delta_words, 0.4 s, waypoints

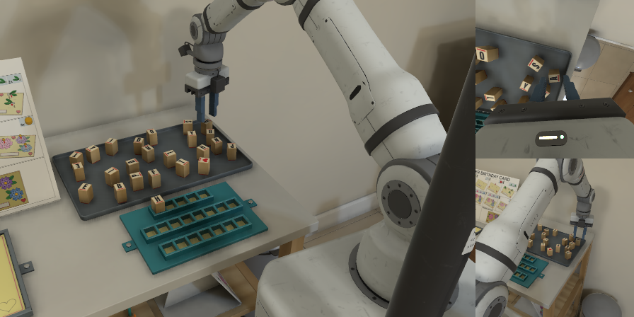R -50 609 1084, 0 100 -1, 65 1 76, 34. Base. Camera 670, 3 57 82, 100 -5 0

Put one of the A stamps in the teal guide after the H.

R down 25 near 1 B500500500
